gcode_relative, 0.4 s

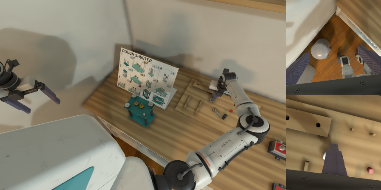R 411 -710 36, 15 -15 -98, -71 -71 0, 0. L 509 222 348, 0 0 -100, 0 -100 0, 128. Base. Camera 44 -180 890, 54 -8 -84, -30 -95 -10

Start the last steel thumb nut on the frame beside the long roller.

T1 G91 G1 X-1.8 Y5.2 Z8.8 A2.0 B2.5 C6.1 S43.0
